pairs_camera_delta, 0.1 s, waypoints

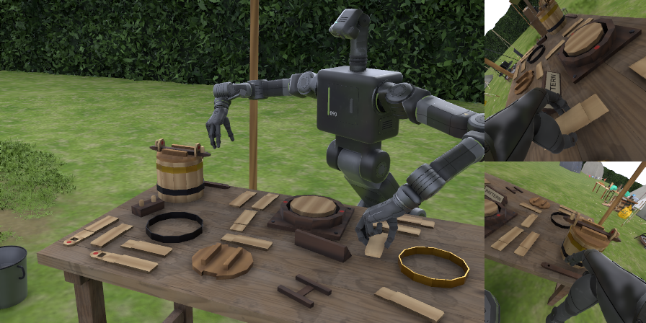R -71 -79 1828, 23 96 16, -51 26 -82, 96, tips 15 -12 123, 23 106 124, 6 107 125, -10 40 66, -22 39 60. L 369 219 1255, 0 95 30, 91 13 -39, 38, tips 15 -19 124, 23 -72 126, 7 -73 125, -10 -41 57, -21 -41 52. Base. Camera 638, 0 -95 -31

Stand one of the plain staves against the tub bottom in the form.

R: position x=+49 y=+8 z=-81 rotation rx=-11.4 ry=-2.8 rz=-2.2 grip=-14 thumb thumb_x=+0 thumb_y=+12 thumb_z=+1 index index_x=+0 index_y=-12 index_z=+1 middle middle_x=+0 middle_y=-13 middle_z=+0 ring ring_x=+0 ring_y=+0 ring_z=+0 little little_x=+0 little_y=+0 little_z=+0 | L: position x=-18 y=-36 z=+5 rotation rx=+8.0 ry=-6.4 rz=-7.1 grip=-15 thumb thumb_x=+1 thumb_y=-10 thumb_z=-1 index index_x=-1 index_y=+6 index_z=-1 middle middle_x=+0 middle_y=+5 middle_z=-2 ring ring_x=+0 ring_y=+0 ring_z=+0 little little_x=+0 little_y=+0 little_z=+0 | base forward=+0 left=+0 turn_left=+0.0
